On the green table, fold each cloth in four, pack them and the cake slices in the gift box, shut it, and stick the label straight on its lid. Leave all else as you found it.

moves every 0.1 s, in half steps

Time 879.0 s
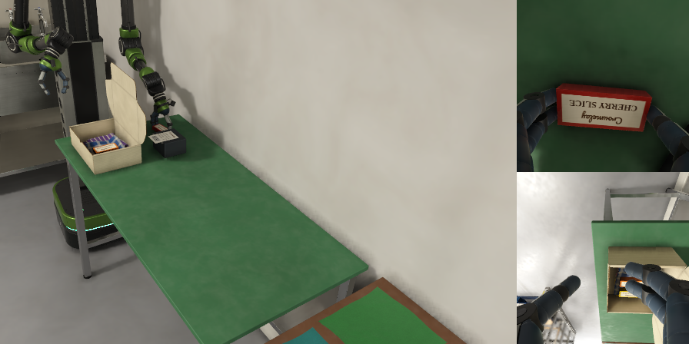C531 R294711738519593468576507565052t500465646i512534646m488534646e228683814 L405762766500600500572500431096t500557645i512444646m488444647e351689852

Lt500494501i500503501m500502500
Lt500488501i500508501m500505501
Lt500484501i500511501m500508501
Lm500510501
Lt500485501i500514501m500512501
hold
Lt500486500
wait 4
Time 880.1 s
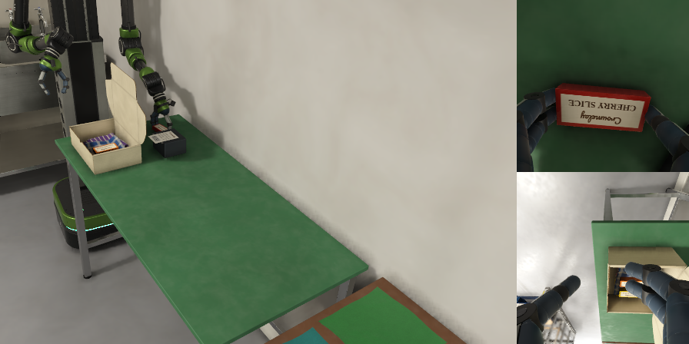C531 R294711738519593468576507565052t500465646i512534646m488534646e228683814 L405762766500600500572500431094t500555645i512444647m488443647e351689852

L500482503
L498464504499498501500
L498438507
L494418511
L488408516500502500500
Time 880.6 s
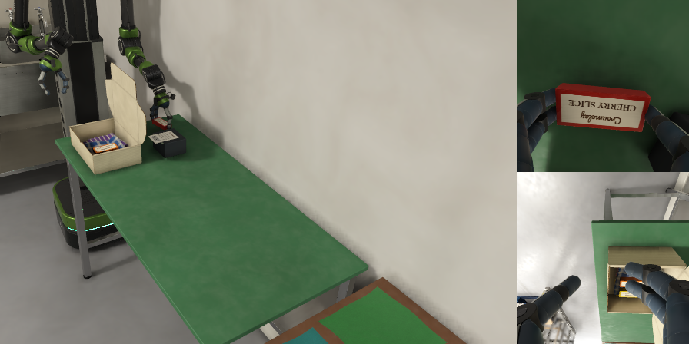C531 R294711738519593468576507565052t500465646i512534646m488534646e228683814 L405752767500600499573500432094t500555645i512444647m488443647e350689854

L481404520
L475406526500504500500
L473408530
L472410534500504500500
L469412537
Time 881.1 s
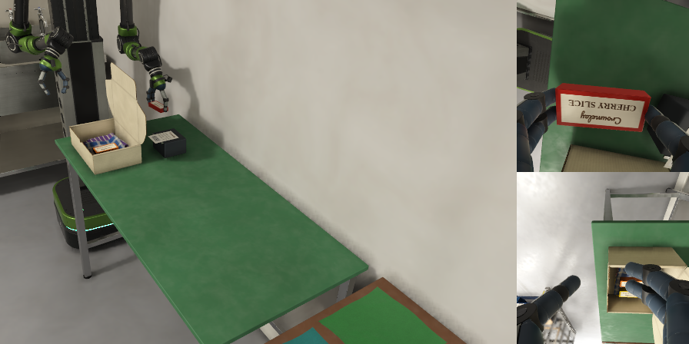C531 R294711738519593468576507565052t500465646i512534646m488534646e228683814 L400732773500600499571499430094t500555645i512444647m488443647e346689860

L466414537500504500500
L463416539501504501500
L460418542501504501500
L458422543501504501500
L463436539500504500500
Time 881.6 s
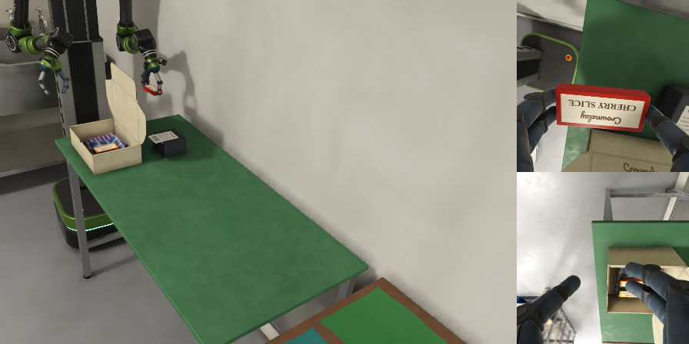C531 R294711738519593468576507565052t500465646i512534646m488534646e228683814 L392715781500600499569499428094t500555645i512444647m488443647e343688866

L470454533500504500500
L481472520
hold
hold
hold
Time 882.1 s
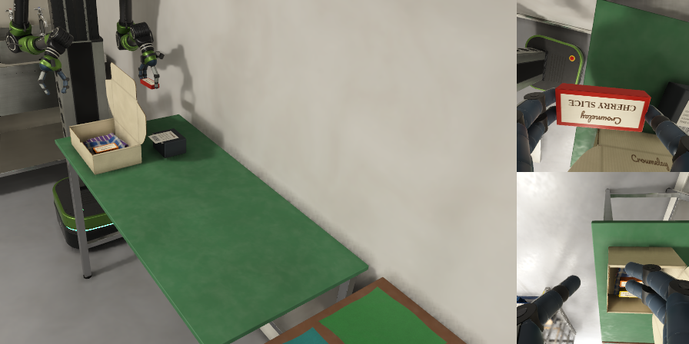C531 R294711738519593468576507565052t500465646i512534646m488534646e228683814 L389710785500600499568499427094t500555645i512444647m488443647e342688870

hold
B499497502
B497491509
B495481519
L493498501 B492471529
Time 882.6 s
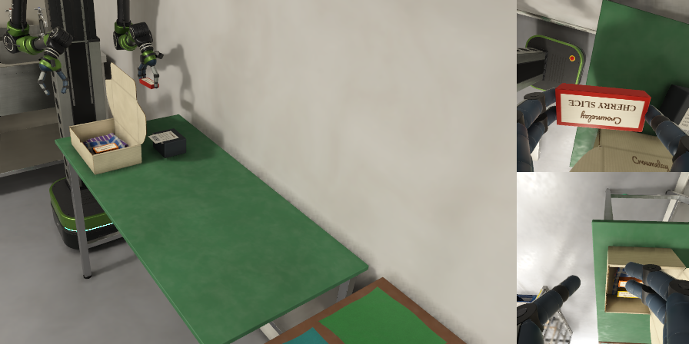C531 R294711737520593468573507568052t500465646i512534646m488534646e225683811 L387711787499600499571500430094t500555645i512444647m488443647e337688870

B489462538
B487454546
B487446553
B486441558
B485438562
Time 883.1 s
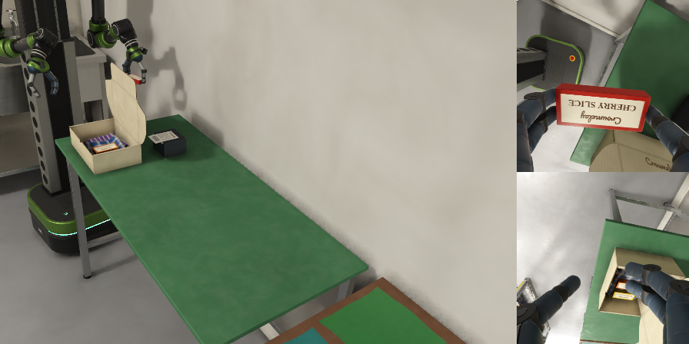C531 R286711729526593473559507580052t500465646i512534646m488534646e206683791 L367710796500600499583499444094t500555645i512444647m488443647e306688868

B484436564
B484435565
B484436564
B485438561
B486443557
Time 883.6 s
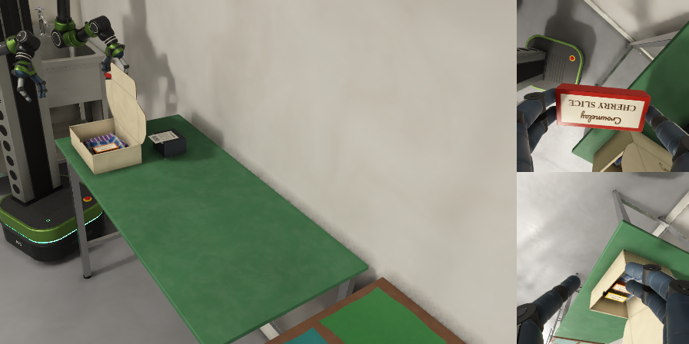C531 R279711718532593480538507592052t500465646i512534646m488534646e187683759 L342710802500600499594499466094t500555645i512444647m488443647e266688858

B487449551
B489456544
B491464535
B493474526
B495484517
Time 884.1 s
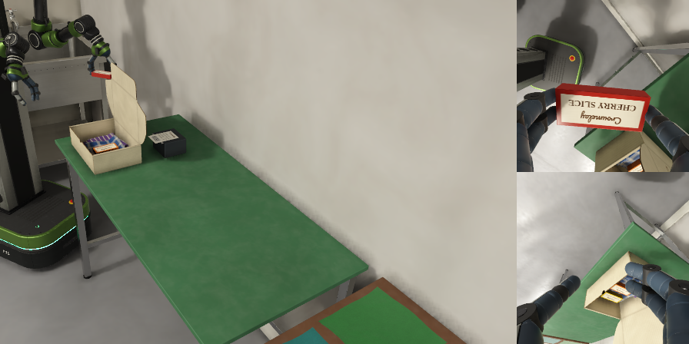C531 R277711710534593485525506597052t500465646i512534646m488534646e180683736 L328710802501600499598499479094t500555645i512444647m488443647e242688846

B498493508
B498494506
B496488513
B493478524
B491468534
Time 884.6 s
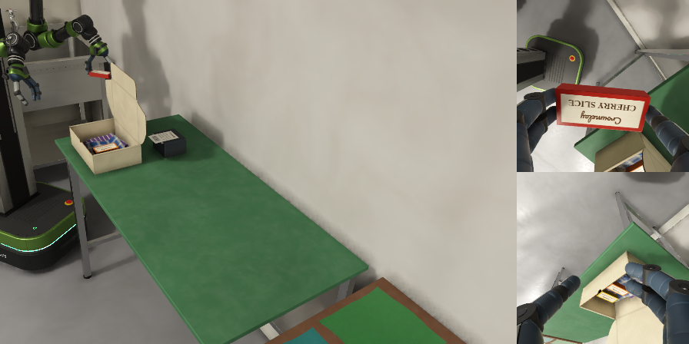C531 R278711710535593486519507598052t500465646i512534646m488534646e178683729 L324711805500600499599500485094t500555645i512444647m488443647e235688842

B489459542
B488452550
B487446557
B486441562
B485438566
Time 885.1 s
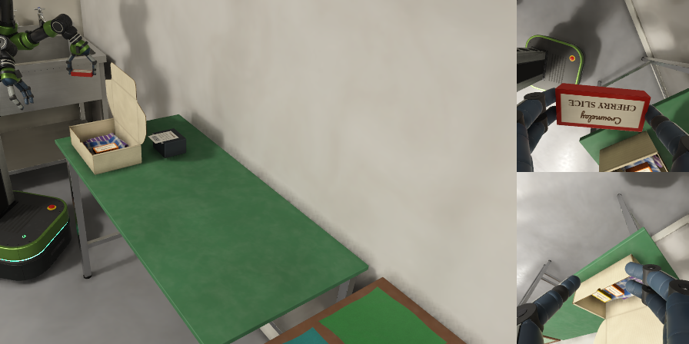C531 R277711700537593493501507600052t500465646i512534646m488534646e176683700 L304710801501600499600499503094t500555645i512444647m488443647e210688822

B484436568
B484436568
B485437567
B486439565
B486442561
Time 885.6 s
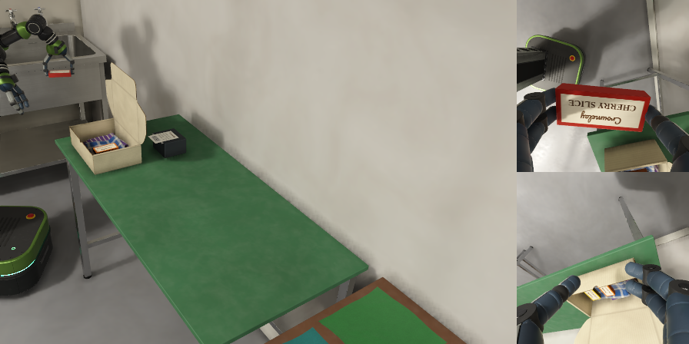C531 R279711687537593504474507596052t500465646i512534646m488534646e182683663 L277710792501600500595499531094t500555645i512444647m488443647e183688790

B487448555
B488455548
B490462540
B492471532
B494480522
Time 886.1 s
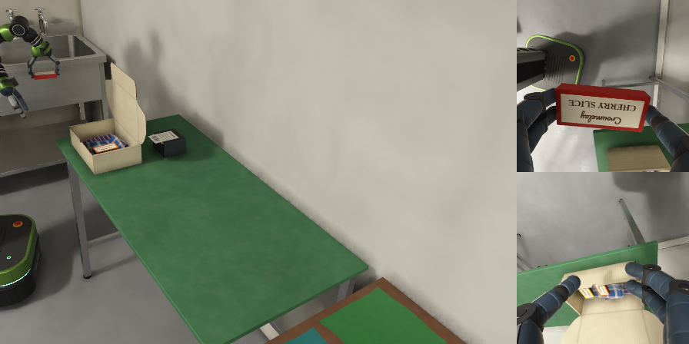C531 R283711680536593510459506591052t500465646i512534646m488534646e191683640 L265710784501600500589499545094t500555645i512444647m488443647e171688765

B497489512
B499495504
B501493504
B501484508
B502474512
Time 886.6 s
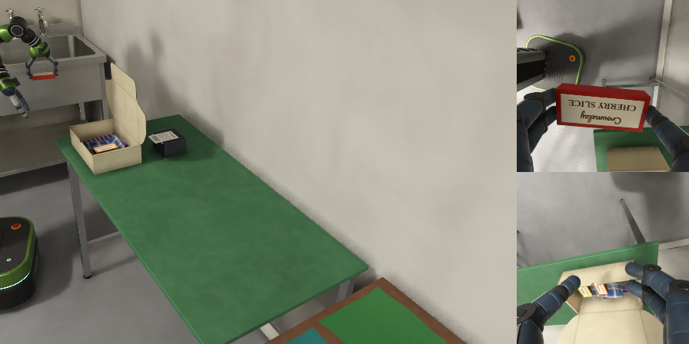C531 R284711680536593510457507590052t500465646i512534646m488534646e194683634 L264711783501600499588500547094t500555645i512444647m488443647e170688758

B503466516
B504458520
B504452524
B504447526
B505442529
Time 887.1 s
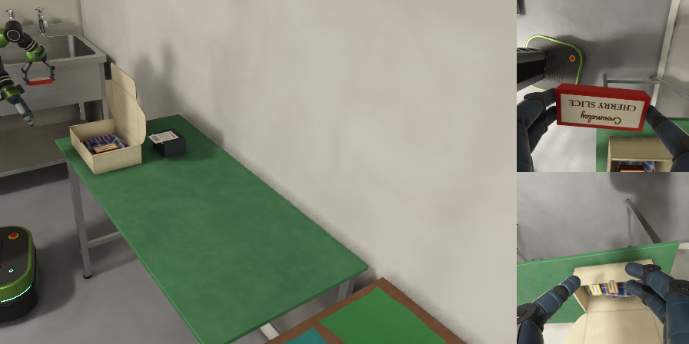C531 R297711663535593514449507586052t500465646i512534646m488534646e208683613 L267710764501600500584499555094t500555645i512444647m488443647e175688735

B506438531
B507436532
B507435532
B506435532
B506436532
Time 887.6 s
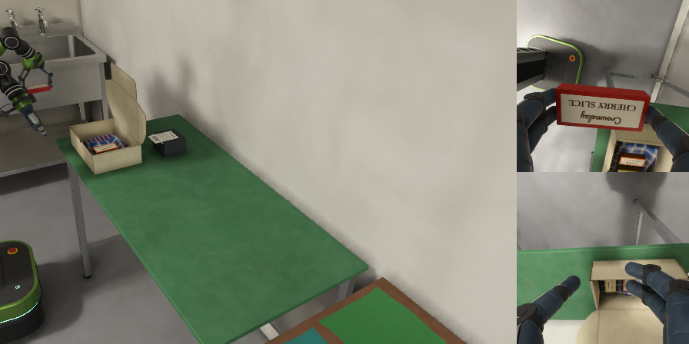C531 R315711645533593518439507579052t500465646i512534646m488534646e233683585 L273710741501600500576499565094t500555645i512444647m488443647e185688702

B506439531
B505443529
B505448526
B504453523
B503459520
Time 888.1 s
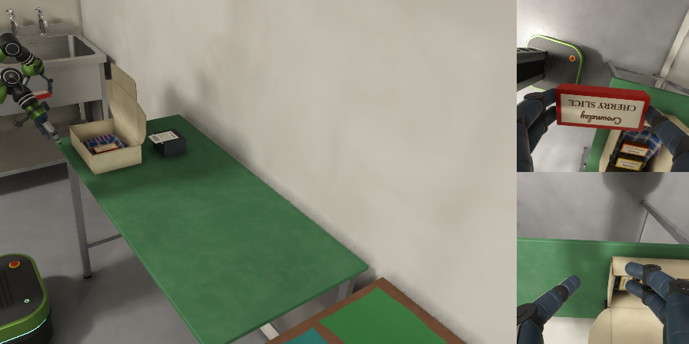C531 R331711632531593521432506573052t500465646i512534646m488534646e258683563 L280710724501600500570499572094t500555645i512444647m488443647e197688674

B503467516
B502475512
B501484508
B500493504
hold
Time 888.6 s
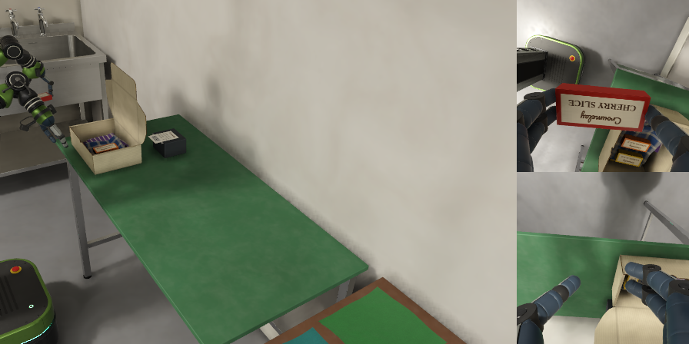C531 R338711627530593522429506570052t500465646i512534646m488534646e268683555 L284710717501600500567499574094t500555645i512444647m488443647e203688664

hold
hold
hold
hold
L516502496
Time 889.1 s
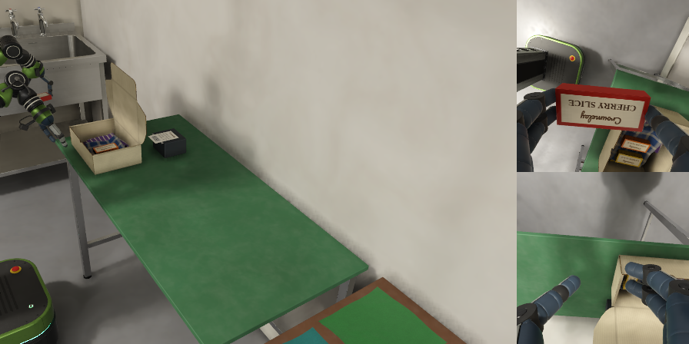C531 R338711628530593522429507570052t500465646i512534646m488534646e267683555 L283710718501600500567500574094t500555645i512444647m488443647e202688664

L528506498500502500500
L548514499500506500500
L562520500500508500500
L574522500500508500500
L578522499500508500500
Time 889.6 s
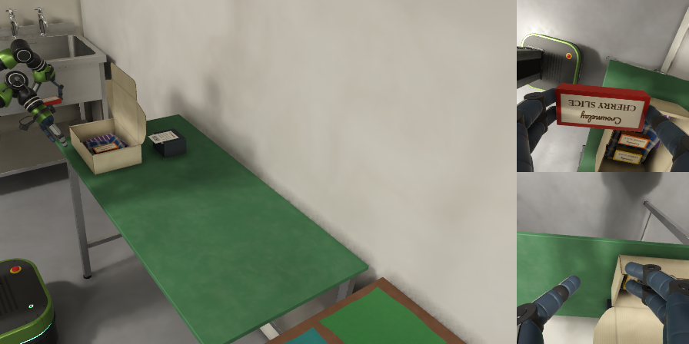C531 R338711628530593522429507570052t500465646i512534646m488534646e267683555 L295714718500600500570500571094t500555645i512444647m488443647e209689669

L579522498500508500500
L578524496500508500500
L578524496500508500500
L578526496501508499500
L578524496501506499500
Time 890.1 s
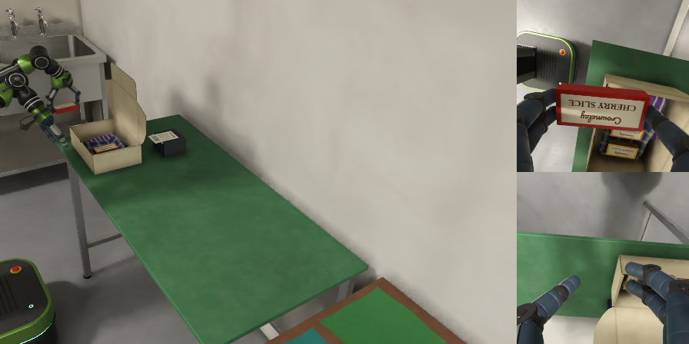C531 R338711628530593522429507570052t500465646i512534646m488534646e268683555 L312720717500600500574500567094t500555645i512444647m488443647e222689674

L577526495501506499500
L578524494500506500500
L577524492499506499500
L577524492499506499500
L574526492500506497500
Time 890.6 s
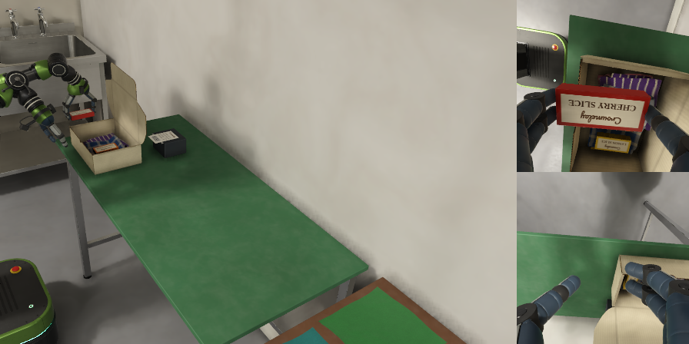C531 R338711628530593522429507570052t500465646i512534646m488534646e268683555 L329725716499600500577501564094t500555645i512444647m488443647e234688678

L574528492501508499500
L572532493501508499500
L567542493501508499500
L557552494
L546562494499504499500
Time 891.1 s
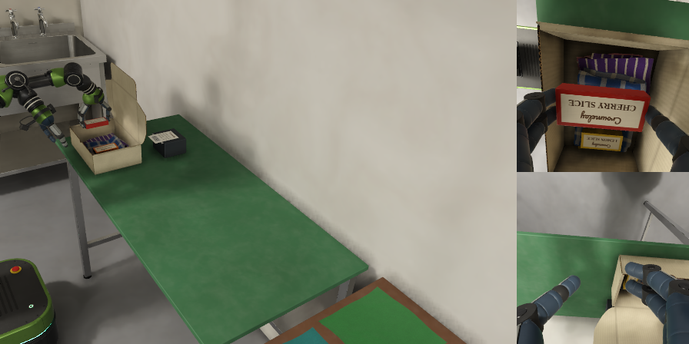C531 R338711628530593522429507570052t500465646i512534646m488534646e267683555 L343733715499600501580500560094t500555645i512444647m488443647e246685681

L534568493499504499500
L520576495
L509576498
L500568500
L497552500
